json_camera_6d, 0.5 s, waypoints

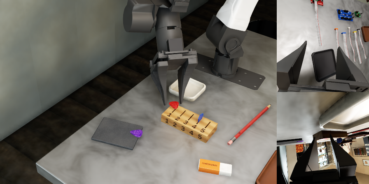R 76 16 859, 11 98 -16, 99 -9 13, 33. L 647 230 477, -75 61 25, -48 -77 42, 75. Camera 1275, 2 -78 -62
{"right": {"position": [0.076, 0.016, 0.859], "rotation": [-0.112, 0.172, 0.979, 0.988, -0.087, 0.128], "gripper": 0.033}, "left": {"position": [0.647, 0.230, 0.477], "rotation": [-0.453, -0.197, -0.870, -0.482, -0.766, 0.425], "gripper": 0.075}}

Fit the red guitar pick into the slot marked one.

{"right": {"position": [0.077, 0.020, 0.859], "rotation": [-0.117, 0.173, 0.978, 0.987, -0.090, 0.134], "gripper": 0.033}, "left": {"position": [0.647, 0.230, 0.477], "rotation": [-0.453, -0.197, -0.870, -0.482, -0.766, 0.425], "gripper": 0.075}}
